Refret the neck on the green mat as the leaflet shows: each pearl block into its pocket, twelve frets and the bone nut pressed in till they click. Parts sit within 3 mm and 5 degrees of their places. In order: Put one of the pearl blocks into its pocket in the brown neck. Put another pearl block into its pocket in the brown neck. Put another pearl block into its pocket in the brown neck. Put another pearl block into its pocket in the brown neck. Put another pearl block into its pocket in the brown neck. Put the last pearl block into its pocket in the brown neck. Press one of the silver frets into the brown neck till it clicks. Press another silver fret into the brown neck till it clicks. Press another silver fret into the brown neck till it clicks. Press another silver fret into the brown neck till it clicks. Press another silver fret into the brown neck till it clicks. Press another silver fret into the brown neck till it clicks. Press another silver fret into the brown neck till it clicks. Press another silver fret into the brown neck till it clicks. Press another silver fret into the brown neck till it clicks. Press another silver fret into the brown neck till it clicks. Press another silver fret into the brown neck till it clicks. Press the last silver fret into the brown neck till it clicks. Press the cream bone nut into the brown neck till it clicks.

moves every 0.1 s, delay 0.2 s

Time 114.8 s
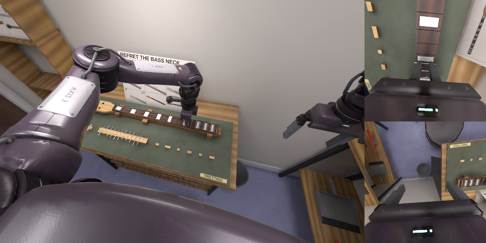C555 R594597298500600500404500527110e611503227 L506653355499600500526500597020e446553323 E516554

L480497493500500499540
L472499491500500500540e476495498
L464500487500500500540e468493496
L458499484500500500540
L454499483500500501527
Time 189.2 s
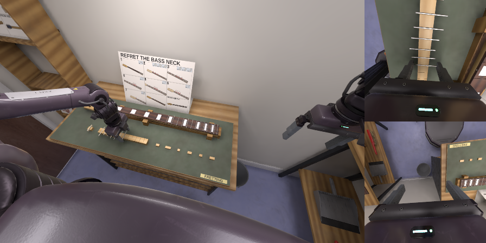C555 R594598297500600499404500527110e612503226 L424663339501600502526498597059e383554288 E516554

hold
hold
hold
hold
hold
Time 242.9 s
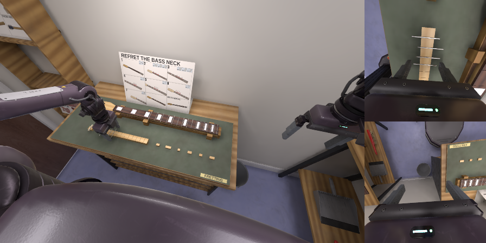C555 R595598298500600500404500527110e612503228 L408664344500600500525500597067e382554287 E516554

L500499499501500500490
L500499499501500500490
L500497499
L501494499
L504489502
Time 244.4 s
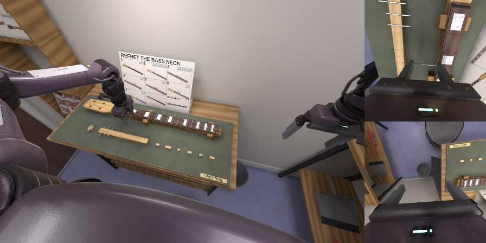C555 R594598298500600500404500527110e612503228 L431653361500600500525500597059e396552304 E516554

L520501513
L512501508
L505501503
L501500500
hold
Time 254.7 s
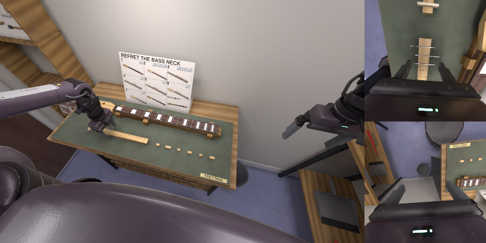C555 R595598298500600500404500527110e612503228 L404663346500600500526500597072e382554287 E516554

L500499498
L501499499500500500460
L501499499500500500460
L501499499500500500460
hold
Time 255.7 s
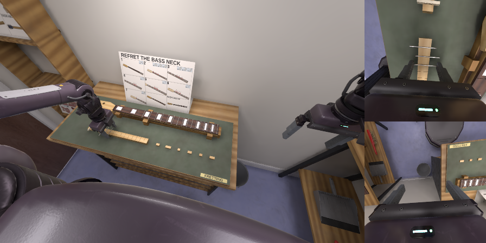C555 R595598298500600500404500527110e612503228 L404664346500600500525500597059e382554288 E516554

L500497500
L500495500
hold
hold
hold
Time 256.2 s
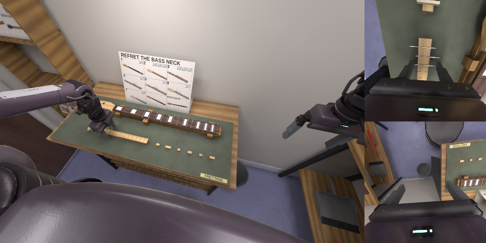C555 R595598298500600500404500527110e612503228 L404664346500600500525500597059e382554287 E516554

L502495503
L503496505
hold
L502496505
hold
L502496505501500500500
hold
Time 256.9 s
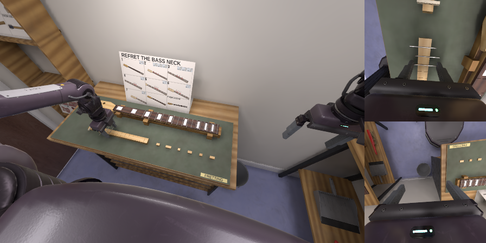C555 R595598298500600500404500527110e612503229 L404664347500600499525501597059e383554289 E516554

hold
hold
hold
L503495506
hold
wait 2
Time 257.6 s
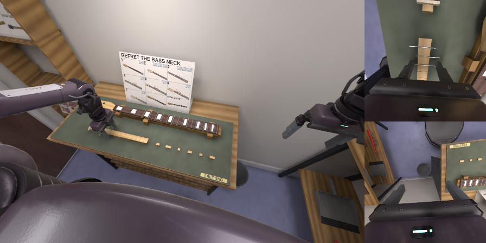C555 R595598299500600500404500527110e612503229 L404664347500600498525502597059e383554289 E516554

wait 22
L503496506
hold
hold
hold
hold
hold
hold
hold
hold
hold
L503496506
hold
hold
hold
hold
hold
hold
hold
hold
hold
L503496506
hold
hold
hold
hold
hold
hold
hold
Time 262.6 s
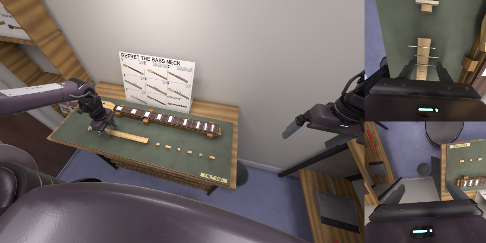C555 R595598299500600500404500527110e612503229 L404664347500600498525502597059e384554290 E516554

hold
hold
hold
L503496506
hold
hold
hold
hold
hold
hold
L503495506
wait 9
L503496506
hold
hold
hold
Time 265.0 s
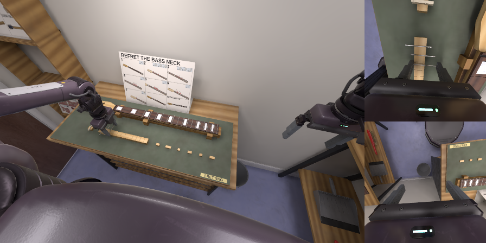C555 R595598298500600500404500527110e612503229 L404663349500600499525501597059e384554290 E516554

hold
hold
hold
L501497500
L501495500
L503490502
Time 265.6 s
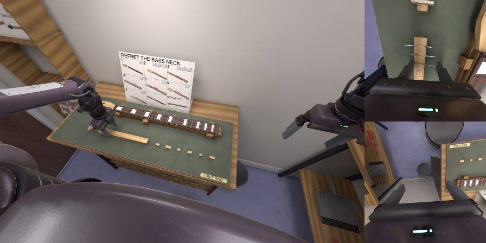C555 R595598298500600500404500527110e612503228 L404663349500600500525500597059e384554289 E516554

L507486504
L512484507
L519484513
L525485518500500501500
L530487522500500502500
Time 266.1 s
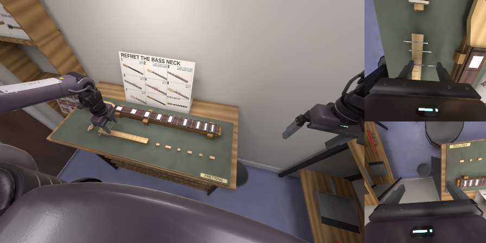C555 R595598298500600500404500527110e612503228 L407658351500600500525500597059e384553290 E516554

L534491526500500501500
L536496527500500499500e530498532
L534498525
L529498521
L523500516
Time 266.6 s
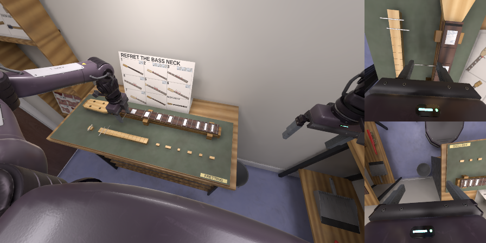C555 R594598298500600500404500527110e612503228 L425652366500600499525501597059e398551306 E516554

L516502511
L510503507
L505502503
L502501500
hold
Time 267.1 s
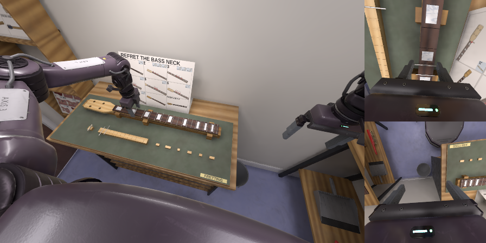C555 R594598298500600500404500527110e612503228 L435653373500600500525500597059e406553312 E516554

hold
hold
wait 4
L499503499
L498507499
L499507499
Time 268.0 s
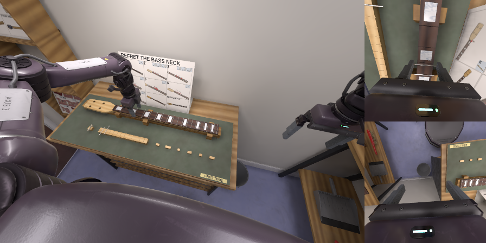C555 R594598298500600500404500527110e612503228 L435654373500600500525500597059e407553312 E516554

L501504499
L502501498
L503500498
L500500498
L499501499
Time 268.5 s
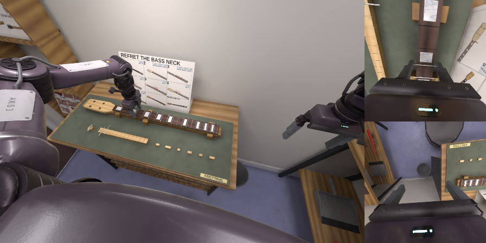C555 R594598298500600500404500527110e612503228 L435657374500600500525500597059e407554313 E516554

hold
L500503499
L500504499
L500506498
hold
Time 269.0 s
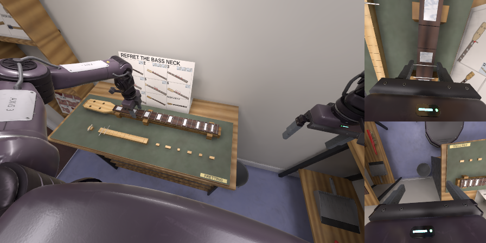C555 R594598298500600500404500527110e612503228 L435657374500600500525500597059e408555313 E516554

hold
hold
hold
L499502498
L499500498500500500510
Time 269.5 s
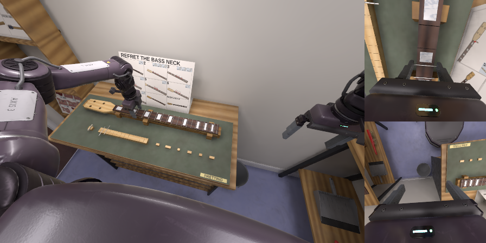C555 R594598298500600500404500527110e612503229 L435657374500600500525500597059e408555313 E516554

L499500498500500500509
hold
hold
L500498499
L500492499
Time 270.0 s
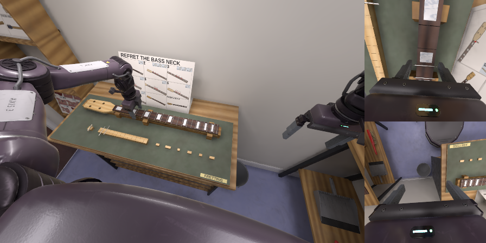C555 R594598298500600500404500527110e612503228 L435657373500600500525500597069e407555312 E516554

L500487499
L500490499
hold
hold
L500499499500500500460
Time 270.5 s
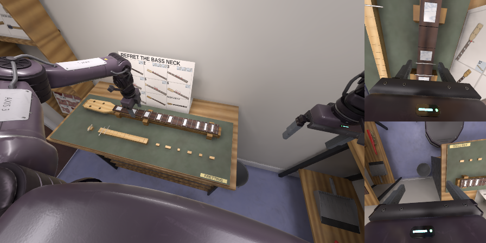C555 R594598298500600500404500527110e612503228 L435654374500600500525500597068e406553312 E516554

L500499498500500500460
L500499498500500500460
hold
L500499499500500500467
hold
hold
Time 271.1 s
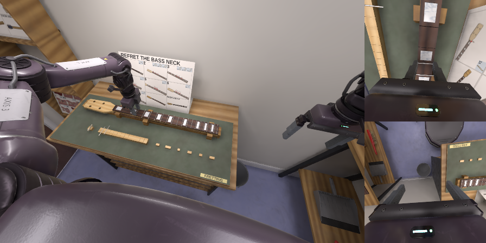C555 R594598298500600500404500527110e612503228 L435654374500600500525500597031e406553312 E516554

hold
hold
hold
L500500498
L500502498
L500504499
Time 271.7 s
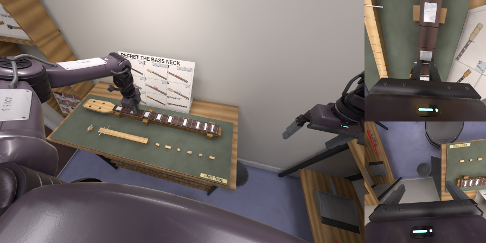C555 R594598298500600500404500527110e612503228 L435654374500600500525500597020e407553312 E516554

L500506499
L500508499
L500509499
hold
hold
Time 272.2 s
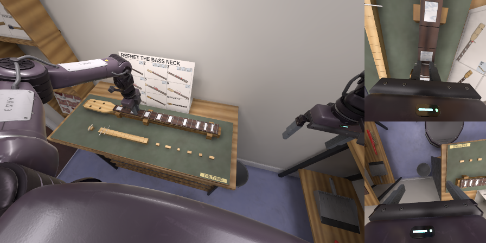C555 R594598298500600500404500527110e612503229 L435655374500600500525500597020e407554313 E516554

L500502499
L499496499
L499493499
L499493497
L495494493
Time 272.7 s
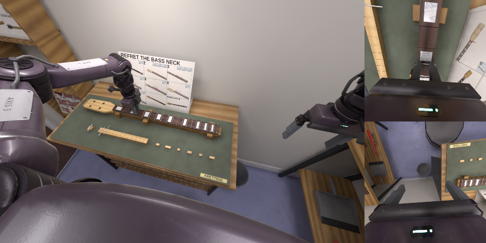C555 R595598298500600500404500527110e612503228 L435654374500600500525500597020e407554312 E516554

L489495490500500500540
L482497487500500500540e488495493
L475499483500500500540
L468499478500500501540
L462500474500500501540
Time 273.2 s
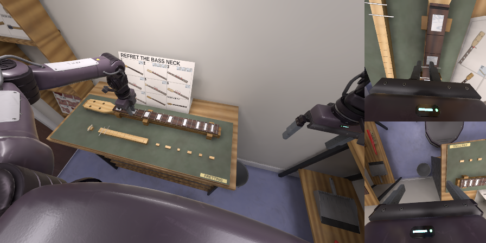C555 R594598298500600500404500527110e612503228 L427652368500600500525500597021e399552307 E516554

L460501472500500500537
L460504471500500499500
L464507474
L469509477
L476509483
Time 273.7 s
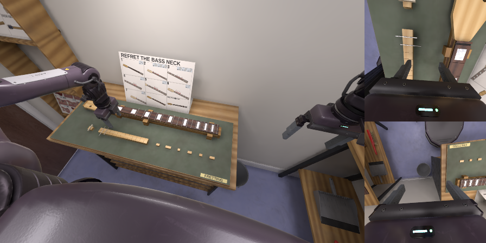C555 R594598298500600500404500527110e612503228 L408654355500600500525500597072e387552294 E516554

L482509487
L490506491
L495503495
hold
hold
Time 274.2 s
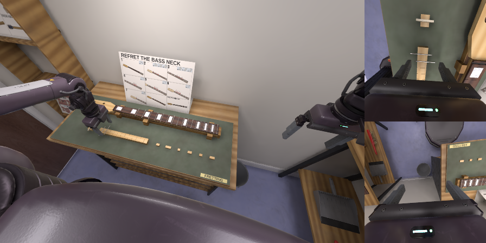C555 R595598298500600500404500527110e612503228 L398659348500600500526500597072e381553286 E516554

L501499499
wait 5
L501504498
L501509498
L501510498
L501507499
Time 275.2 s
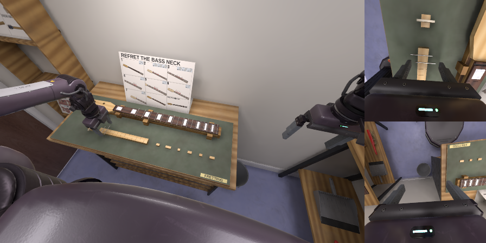C555 R595598298500600500404500527110e612503228 L397661348500600500526500597072e381553286 E516554

L501503499
hold
L500499498
L500499499500499500460
L500499499500499500460
L501499499500500500460
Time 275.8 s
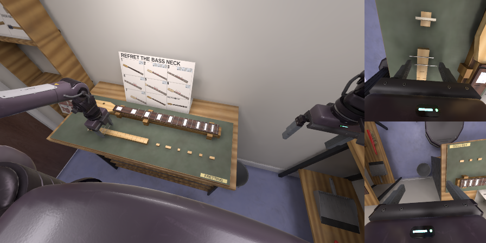C555 R595598298500600500404500527110e612503228 L398664348500600500526500597072e382554287 E516554

hold
L501499499500500500460
L501499498500500500490
L501499498500500500490
L501497499500500500490
L501494500
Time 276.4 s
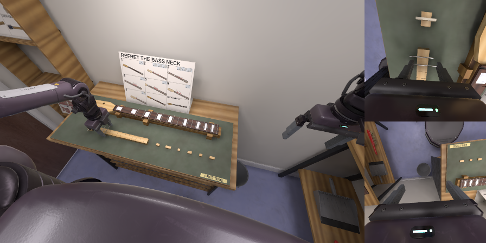C555 R595598298500600500404500527110e612503228 L398664348500600500525500597059e382554287 E516554

L505488503
L509483507
L515481515501500501500
Re499500503 L522481522e515493522
L530485529
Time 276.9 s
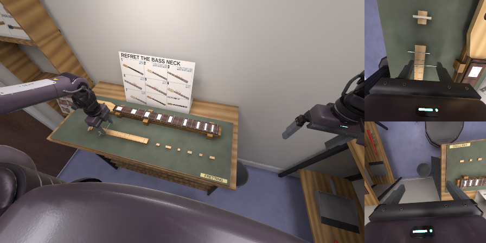C555 R595598298500600500404500527110e612503228 L400658351500600500525500597059e383554288 E516554

L535489534
R501500499 L535494534499500500500
L533497532
L527500525
L520501517
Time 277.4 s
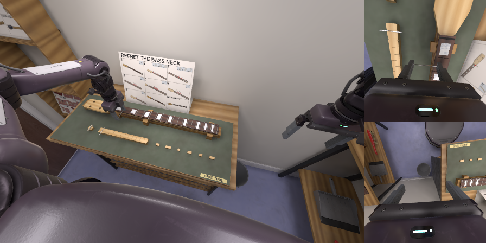C555 R594598298500600500404500527110e612503228 L419653370499600499525501597059e398552306 E516554

L511501510
L505500505
L502500501
hold
hold
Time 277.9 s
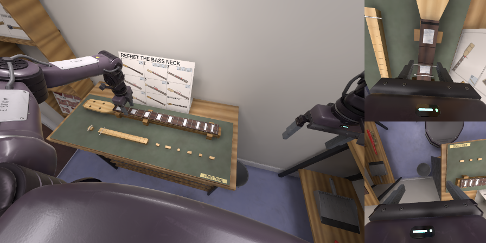C555 R594598298500600500404500527110e612503228 L425653376500600500525501597059e405553311 E516554

hold
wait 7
L498503499
L498507499
L499507499
L500504499
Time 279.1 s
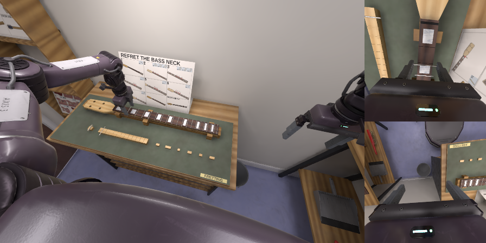C555 R594598298500600500404500527110e612503228 L424655376499600499525501597059e406554312 E516554

L501501498
L502500497
L501501498
L499501499
L499502498
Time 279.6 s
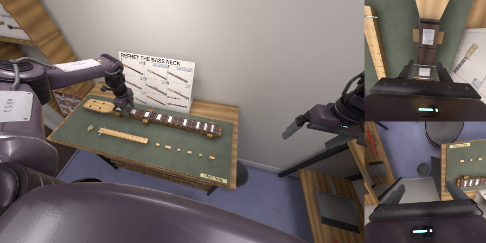C555 R594598298500600500404500527110e612503228 L425657376500600500525500597059e406555312 E516554

L499503498
L499504498
L499506498
hold
hold
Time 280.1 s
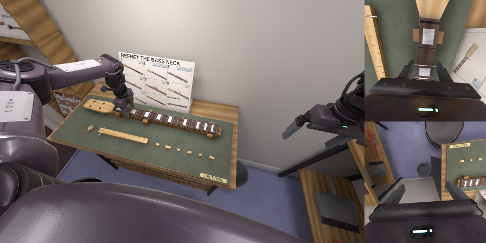C555 R594598298500600500404500527110e612503228 L424657377500600500525500597059e406555312 E516554

hold
L499502498
L499500498500500500510
L499499498500500499509
hold
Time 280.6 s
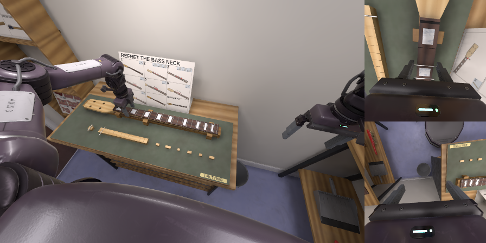C555 R594598298500600500404500527110e612503229 L424657377500600500525500597059e406555312 E516554

hold
hold
hold
hold
L501494499
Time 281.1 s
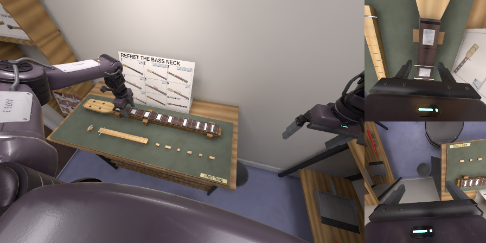C555 R594598298500600500404500527110e612503228 L424657376500600500525500597068e406555311 E516554

L501489499
L501491498
hold
hold
L500499499500501500460
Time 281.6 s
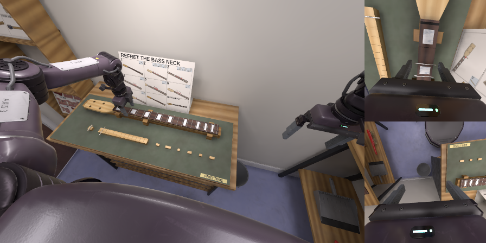C555 R594598298500600500404500527110e612503228 L425654376500600500525500597068e405554311 E516554

L500499499500501500460
L501499499500500500460
hold
L500499498500500500460
L500499498500500500470
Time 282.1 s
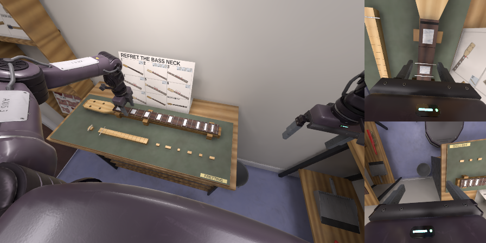C555 R594598298500600500404500527110e612503228 L425654376500600500525500597057e405554311 E516554

hold
hold
hold
hold
L500500499
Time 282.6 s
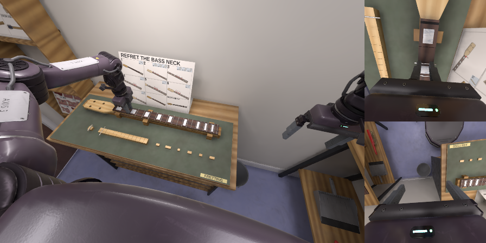C555 R594598298500600500404500527110e612503228 L425654376500600499525500597020e405554311 E516554

L500502499
L500504499
L500506499
L500508498
L500509498
hold
